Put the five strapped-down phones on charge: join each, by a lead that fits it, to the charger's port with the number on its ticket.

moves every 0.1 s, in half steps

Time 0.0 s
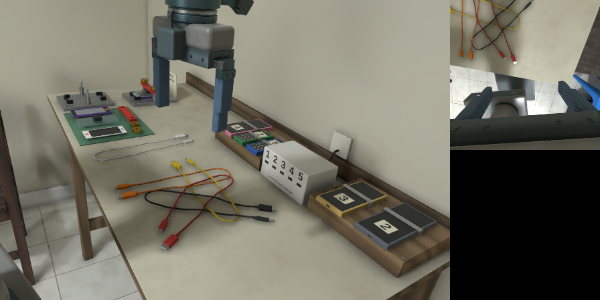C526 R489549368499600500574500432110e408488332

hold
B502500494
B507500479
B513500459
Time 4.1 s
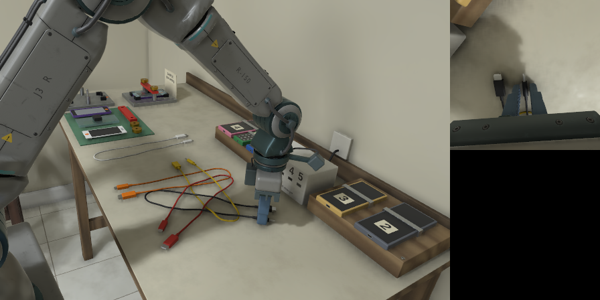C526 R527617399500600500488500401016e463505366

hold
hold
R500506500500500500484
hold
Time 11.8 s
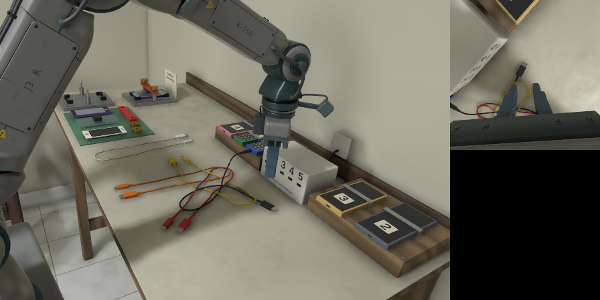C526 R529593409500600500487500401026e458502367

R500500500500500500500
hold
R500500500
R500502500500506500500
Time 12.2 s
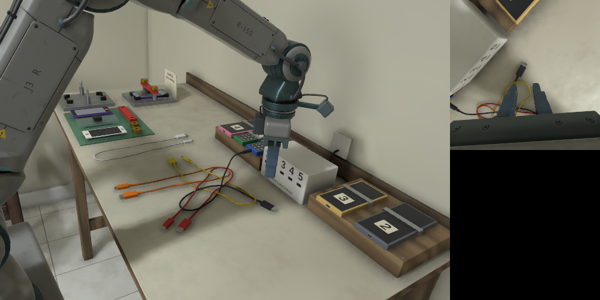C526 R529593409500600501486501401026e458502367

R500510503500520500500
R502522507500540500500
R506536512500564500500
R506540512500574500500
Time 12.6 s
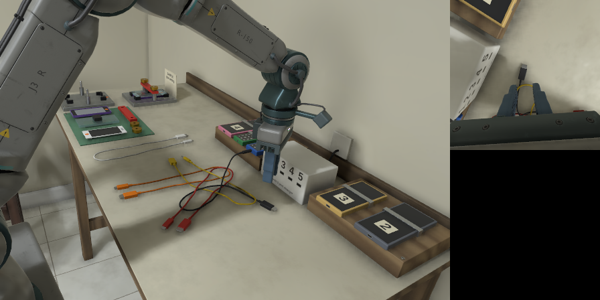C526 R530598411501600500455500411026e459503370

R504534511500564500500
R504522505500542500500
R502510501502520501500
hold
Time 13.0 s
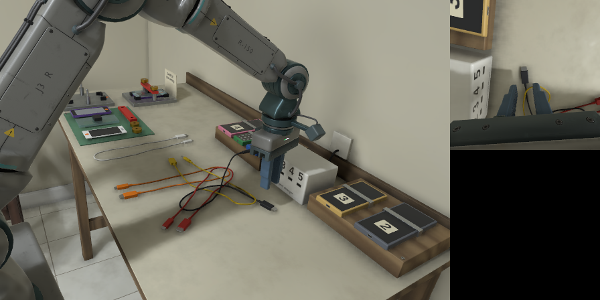C526 R530602412500600500433500425026e460505374

hold
hold
R500510500
R500522500
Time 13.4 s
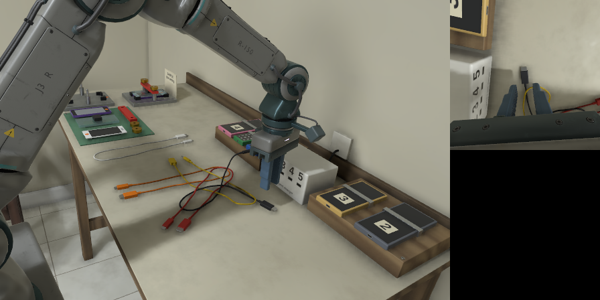C526 R530604412500600500434500425026e460505373

R502542501
R502554501500500500497
R502556501
R500548500
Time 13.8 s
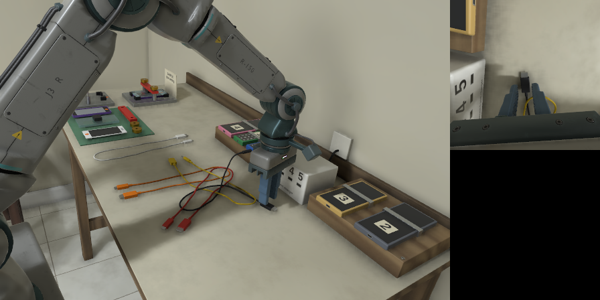C526 R531614412500600500434500425023e463508376

R500532500
R501520498
hold
hold
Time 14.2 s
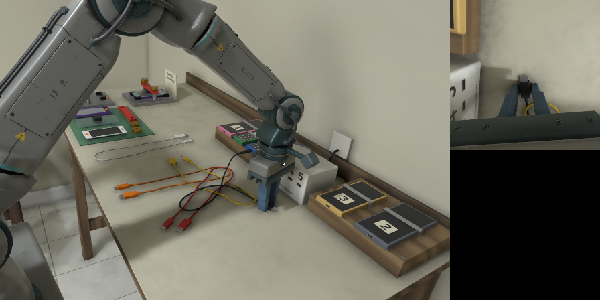C526 R531617412500600500434500425022e464510377

R500502500498500499478
hold
hold
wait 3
R502492501
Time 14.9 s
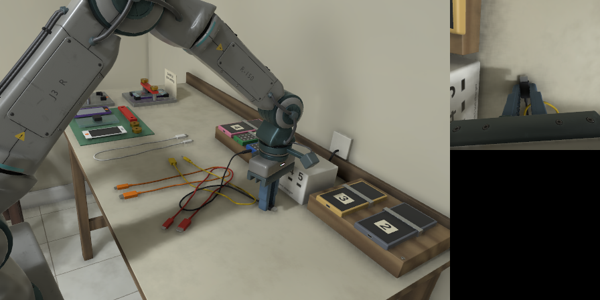C526 R531617412500600499434500425015e464510377

R500478500
R501460498500492500500
R501448498500480500500
R504452498500456500500
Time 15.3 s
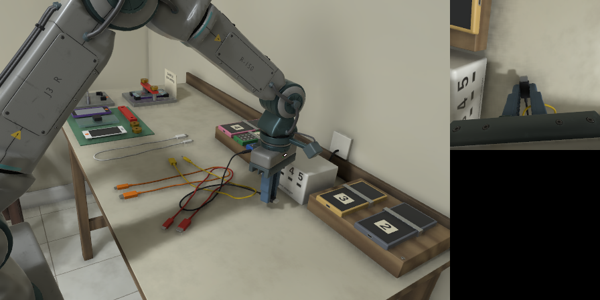C526 R531612412501600500436500423015e462508375

R505462496500434500500
R509472494497416500500
R511480496497406500500
R511482496498402499500
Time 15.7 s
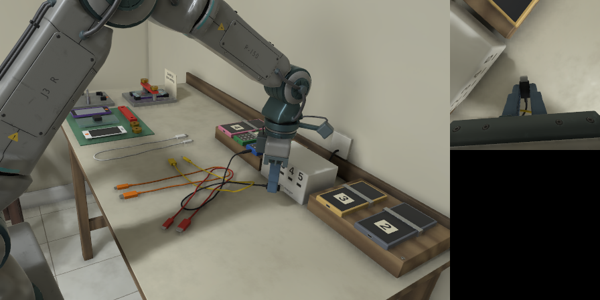C526 R532604411501600499488500401015e463506371

R511484496500404500500
R516490499500418500500
R521502506498434499500
R528516513498460499500
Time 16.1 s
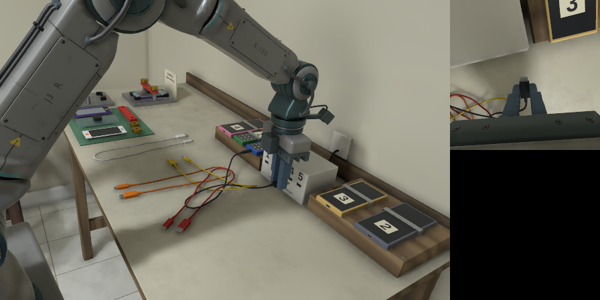C526 R536602411501600500545500411015e467507367

R530526517500482500500
R526524515500494500500
R517516510
R506506505
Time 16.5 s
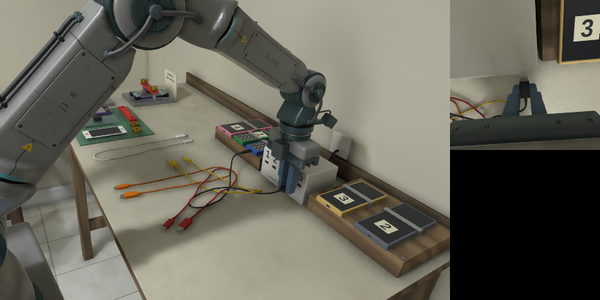C526 R540607414501600500552500415015e472512370

R503502502
hold
R500500500
hold
R502500501
R505500504
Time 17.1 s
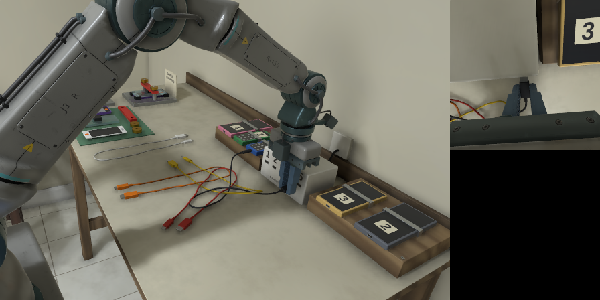C526 R541607414501600500552500415015e472512370

R506500505500498500500
R508500503
R509500504
R511500506
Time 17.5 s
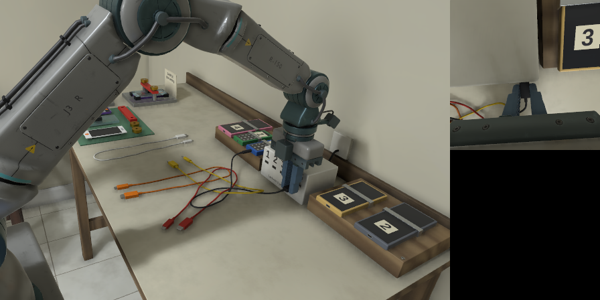C526 R543607415501600500553500415015e473513370

R510500507
R510498507
R512500507
R514500508
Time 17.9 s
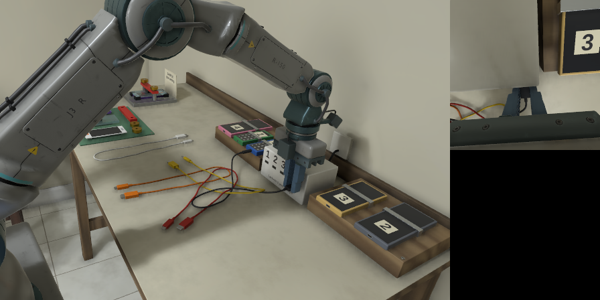C526 R544607416500600499553500415015e475515371

R517500510
R519500512
R522500514
R522500514
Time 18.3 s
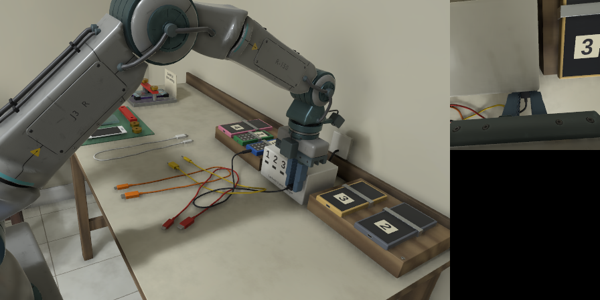C526 R545607417499600499553500415015e476517372

R502502501500500500500
R502502501502500497500
hold
hold
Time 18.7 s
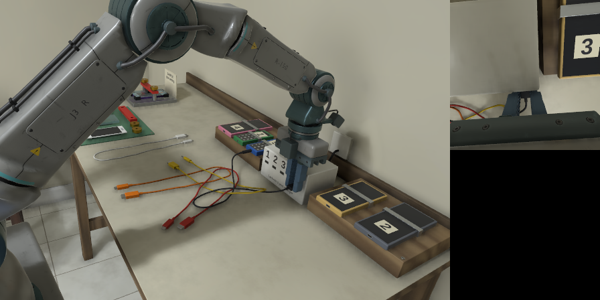C526 R545607417500600499553500415015e476516372

hold
hold
R502500501502500497500
R498500499
hold
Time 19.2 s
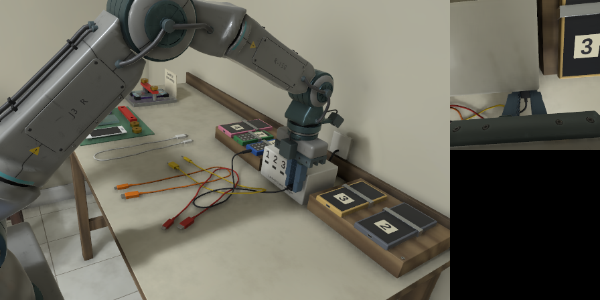C526 R545607417501600500553500415015e475515372

hold
R498500499500500500510
R498500499499500502505
R498498499
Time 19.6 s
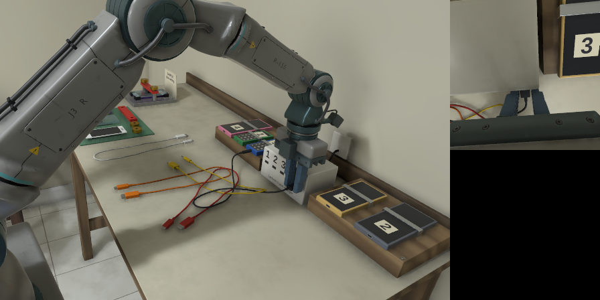C526 R545607417501600500553500415020e475515372

R495490496500500500500
R486478492500498500500
R471466488500488500500
R454462488500474500500
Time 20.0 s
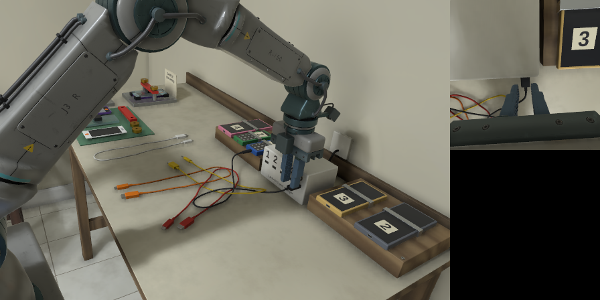C526 R542603415501600500555500417020e472512370

R432470491500448500500
R415484493500426500500
R405498496498410499500
R401504498497402500500
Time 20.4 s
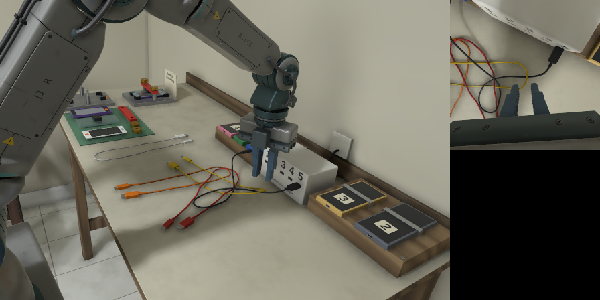C526 R524599414501600501591499458020e463503363

R399506501497398500500
R400506500499398502503
R400504500499398502500
R400504500497400500500
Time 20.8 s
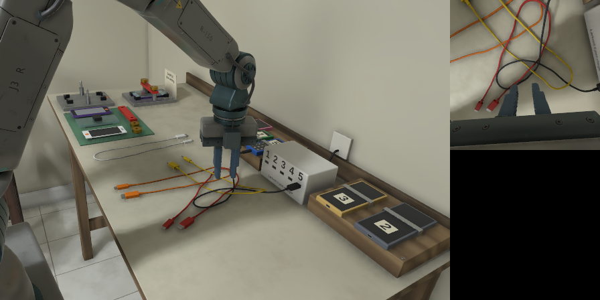C526 R506600414500600501598500520023e453497358

R399506501498400499500
R400506500500398500500
R401506498499398502500
R400506500497398500500
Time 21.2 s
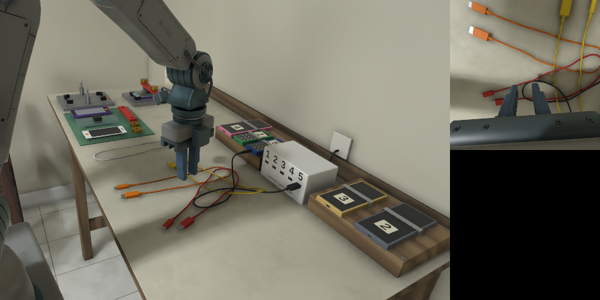C526 R483601414500600500554500584023e443493353

R399506501498400499500
R400504500498400499503
R404504501499404502500
R412504501499410502500
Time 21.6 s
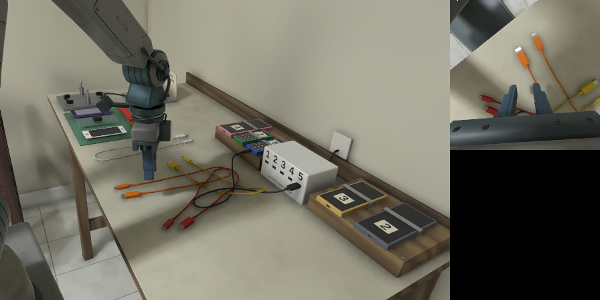C526 R463602414500600500488500599026e433490351

R433504499499430502500
R456502499500454500500
R478502499500478500500
hold
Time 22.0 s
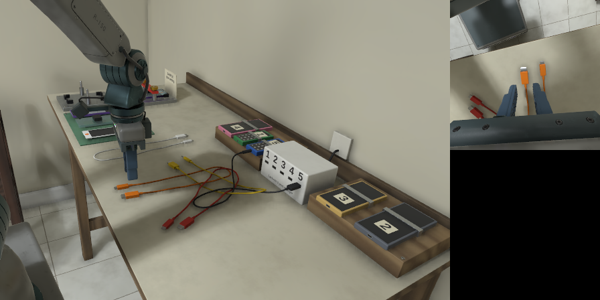C526 R455603414501600500460500592026e428489349

hold
R502500501
hold
R502504501
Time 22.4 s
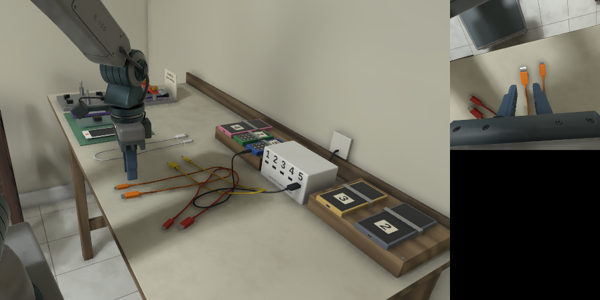C526 R455603414500600500461500592026e428489350

R500514500
R501530498500498500500
R501546498
R503554500499498502497
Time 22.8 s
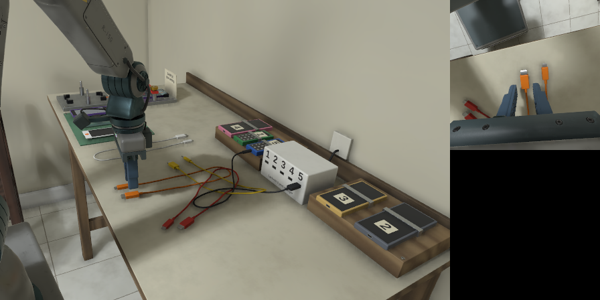C526 R455610414500600500460500592024e433490352

R502550501
R502538501500498500500
R500524497
R500512497
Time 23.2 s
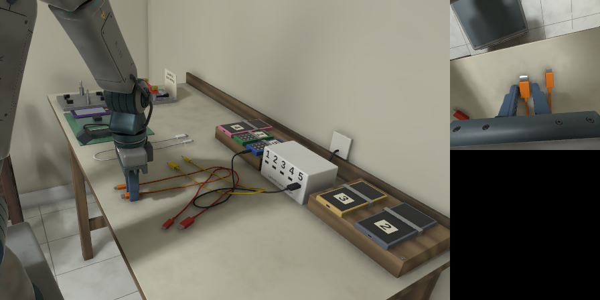C526 R455616414500600500459500591023e440492356

R500504500
R500504500500500500477
hold
hold
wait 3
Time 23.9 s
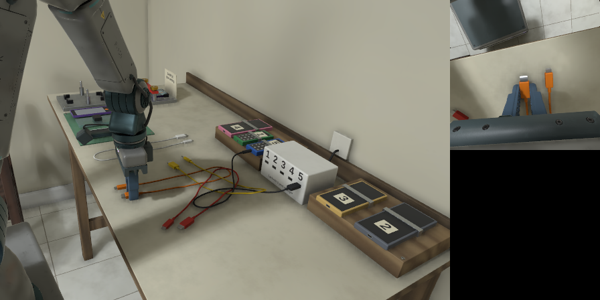C526 R455616414500600500459500591015e440492356

R501494498
R501480498
R504460501500506500500
R512448501500516500500
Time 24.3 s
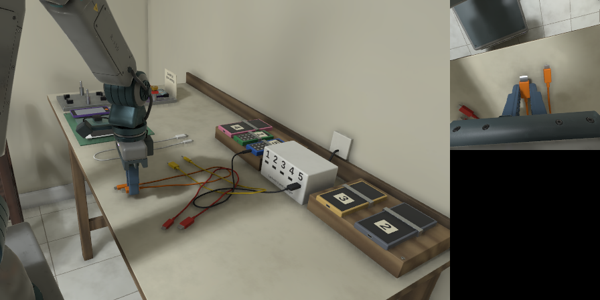C526 R456611414500600500461500592015e437491354

R532454504500538500500
R552466507502560501500
R570480510502582501500
R577488511500594500500
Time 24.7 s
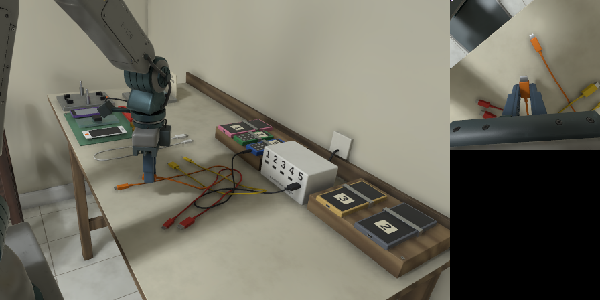C526 R467605415499600500506500600015e436491352

R582492511500600500500
R584494511500600500500
R583494510501600498500
R584494511501600498500
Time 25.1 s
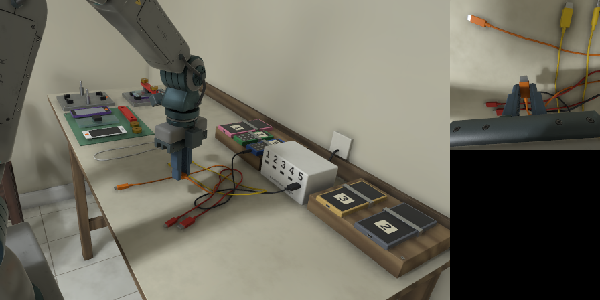C526 R482604417500600500563500578015e444493356

R583492510503600500500
R584492511502600501500
R583492513502602501500
R583494513500602500500
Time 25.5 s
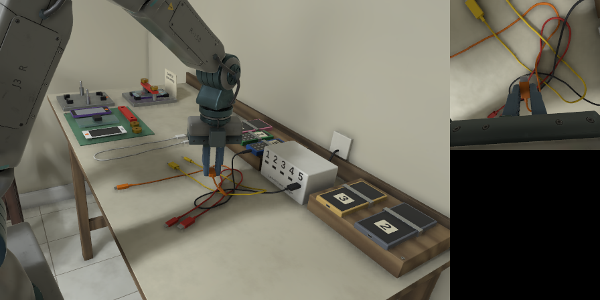C526 R501602420499600500600501509015e451497361

R583494510501600498500
R583494510501600498500
R582492511503600500500
R582494511502598501500
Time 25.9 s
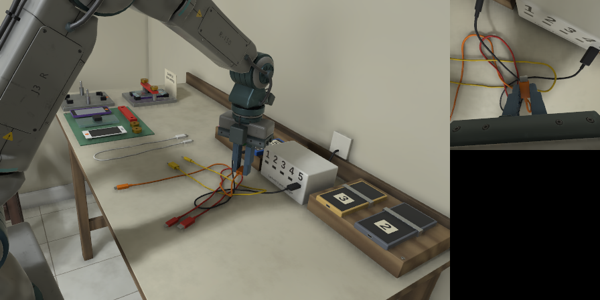C526 R517601422500600501582500443015e458502367

R575500514500584500500
R568510516500566500500
R556520519501540498500
R544528518501518498500
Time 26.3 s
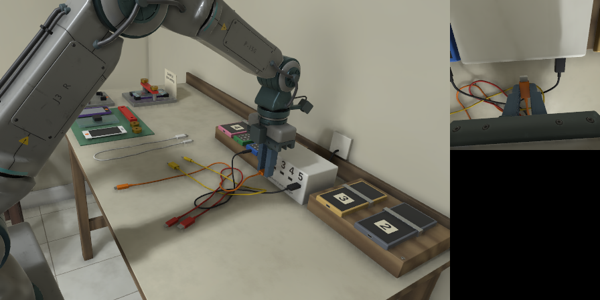C526 R530604425500600500553500415015e466509374

R529524514
R517518510
R508508506500500500500
hold
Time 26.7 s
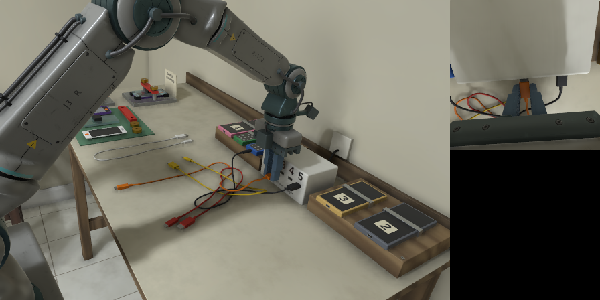C526 R534607427500600500552500415015e469513376

hold
hold
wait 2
R502498501
R504498501500502500500
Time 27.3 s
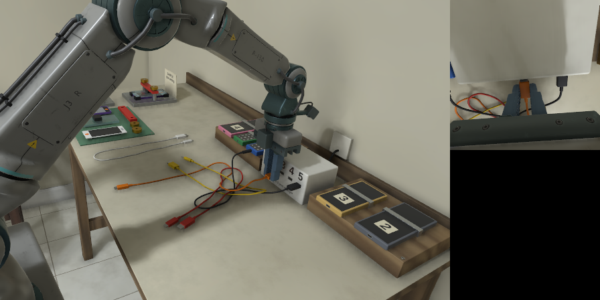C526 R534607428500600500552500415015e470513377

R506500502499502502500
hold
R505500504
R506498505
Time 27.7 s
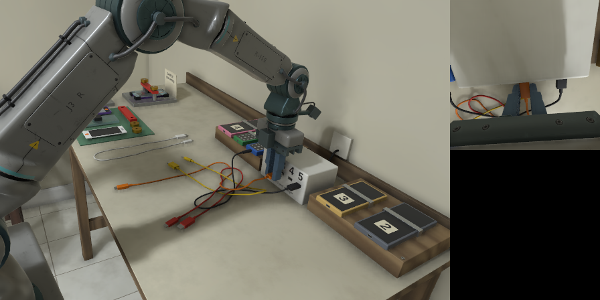C526 R535607428500600500552500414015e470514377

R510500507
R512500507
R512500507
R514500508
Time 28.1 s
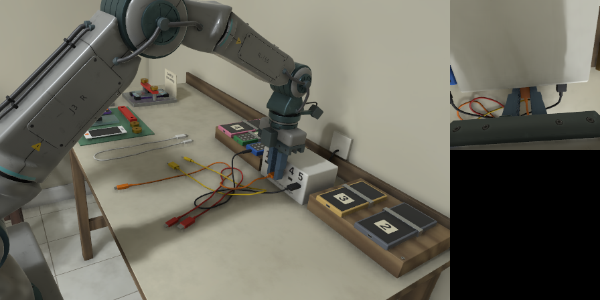C526 R536607429498600499552500414015e472516378

R517500510
R520500513
R522500514
R502502501500500500500
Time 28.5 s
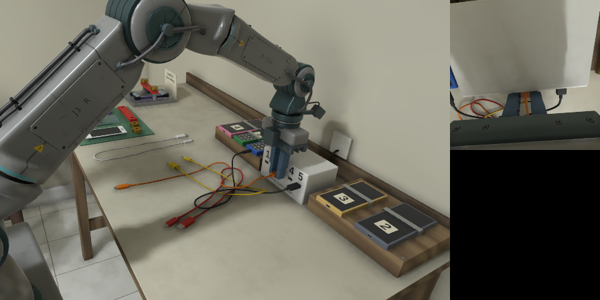C526 R537607429498600498552500414015e473518379

R497502498501500498500
hold
hold
hold
hold
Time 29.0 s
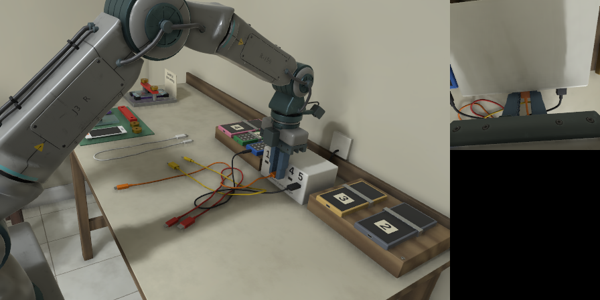C526 R537607430499600499552500414015e472517379

R500500497501500498500
hold
hold
R500500500
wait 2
